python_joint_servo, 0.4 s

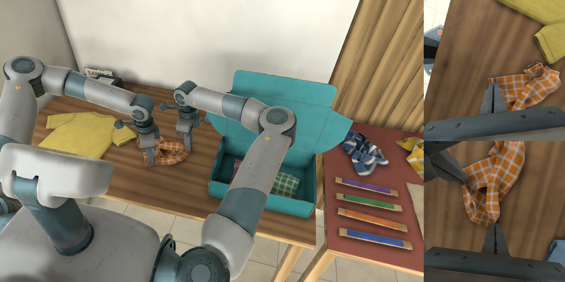R joints 101 18 -101 91 -80 82 -19, 626 -35 24, 1 0 -100, 100 0 1, 2. L joints 110 26 -111 114 102 -72 23, 524 84 13, 0 0 -100, 87 50 0, 2. Torso joints 530. Base. Camera -126 -287 840, 70 15 -70, 24 -97 3
right.servo_j([1.771, 0.317, -1.759, 1.587, -1.392, 1.438, -0.328])
right.gripper.move(0.002)
left.servo_j([1.921, 0.455, -1.938, 1.995, 1.776, -1.259, 0.402])
left.gripper.move(0.002)
torso.move(0.530)
base.move(0.000, 0.000, 0.000)

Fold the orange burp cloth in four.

right.servo_j([1.828, 0.319, -1.739, 1.598, -1.342, 1.474, -0.143])
right.gripper.move(0.001)
left.servo_j([1.963, 0.481, -1.896, 1.989, 1.827, -1.311, 0.298])
left.gripper.move(0.000)
